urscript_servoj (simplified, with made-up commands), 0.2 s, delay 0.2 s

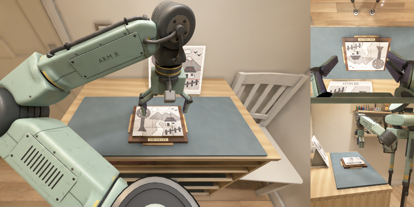R joints -64 108 51 127 -129 -107 -76, 507 -32 165, 0 0 -100, 0 100 0, 120. Torso joints 595. Base. Head 0 45. Camera 237 0 468, 71 0 -70, 0 -100 0
servoj([-1.1186, 1.8841, 0.8894, 2.2238, -2.2602, -1.8613, -1.3205])
rq_move(0)
set_torso([0.595])
set_base([0.000, 0.000, 0.0000])
set_head([-0.0009, 0.7814])

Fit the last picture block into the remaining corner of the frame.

halt
